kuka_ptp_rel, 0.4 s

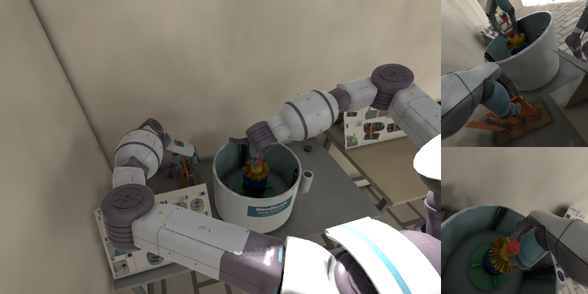R joints 128 7 -104 104 69 -99 129, 653 152 284, 0 1 -100, 84 -54 0, 32, tips 20 30 153, 34 82 155, 8 84 154. L joints 119 59 -106 71 134 -74 -88, 757 438 214, -1 0 -100, 0 100 0, 17, tips 22 -39 152, 33 -76 154, 9 -77 154. Torso joints 444. Base. Camera -14 474 1021, 72 -18 -67, -27 -96 -3

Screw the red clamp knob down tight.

R: GRIP(34.6)
R: SET_thumb({thumb_x -6.9, thumb_y -16.0, thumb_z 3.2})
R: SET_index({index_x 2.1, index_y 11.3, index_z 2.9})
R: SET_middle({middle_x -0.1, middle_y 9.0, middle_z 2.5})
L: GRIP(8.2)
L: SET_thumb({thumb_x -0.2, thumb_y -3.5, thumb_z 1.3})
L: SET_index({index_x -0.1, index_y 5.5, index_z 0.4})
L: SET_middle({middle_x 0.4, middle_y 7.3, middle_z 1.2})
